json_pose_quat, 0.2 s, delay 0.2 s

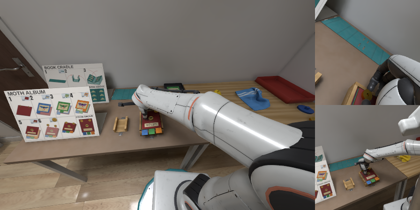R 480 267 57, 0 0 -100, 100 10 0, 8, tips 25 46 154, 25 89 155, 9 62 103, -14 57 92, -30 56 83. Base. Camera 22 162 594, 71 4 -70, 6 -100 0
{"arm": {"position": [0.480, 0.267, 0.057], "rotation": [0.001, -0.671, -0.741, 0.001], "gripper": 0.008, "thumb": [0.025, 0.046, 0.154], "index": [0.025, 0.089, 0.155], "middle": [0.009, 0.062, 0.103], "ring": [-0.014, 0.057, 0.092], "little": [-0.030, 0.056, 0.083]}, "base": [0.000, 0.000, 0.000]}

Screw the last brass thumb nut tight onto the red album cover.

{"arm": {"position": [0.478, 0.268, 0.058], "rotation": [0.001, -0.855, -0.518, -0.004], "gripper": 0.000, "thumb": [0.026, 0.055, 0.151], "index": [0.026, 0.080, 0.152], "middle": [0.009, 0.061, 0.095], "ring": [-0.014, 0.058, 0.085], "little": [-0.029, 0.057, 0.077]}, "base": [0.000, 0.000, -0.001]}
